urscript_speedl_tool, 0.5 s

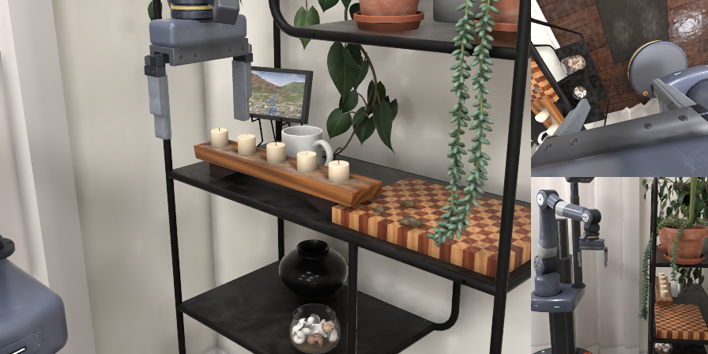R -80 199 827, 0 100 0, -73 0 -68, 110. Camera 438, -1 32 95, 100 3 0

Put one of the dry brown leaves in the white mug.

speedl(in_tool([0.001, 0.000, 0.017, 0.00, 0.00, 0.00]), a=5)
rq_move(0)
